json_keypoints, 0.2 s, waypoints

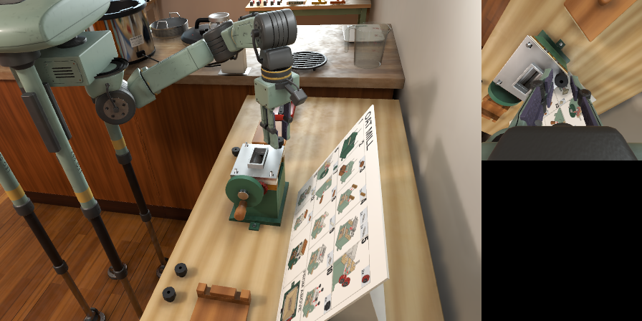R 711 -187 172, 0 0 -100, 77 64 0, 31. Base. Camera 750 -908 645, -15 79 -60, 99 12 -9
{"arm": {"points": [710.7, -187.5, 292.2, 691.2, -203.3, 172.1, 730.3, -170.8, 172.2]}, "base": [0.0, 0.0, 0.000]}

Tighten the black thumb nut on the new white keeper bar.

{"arm": {"points": [711.1, -187.4, 291.9, 688.9, -205.7, 171.9, 733.1, -168.5, 172.0]}}
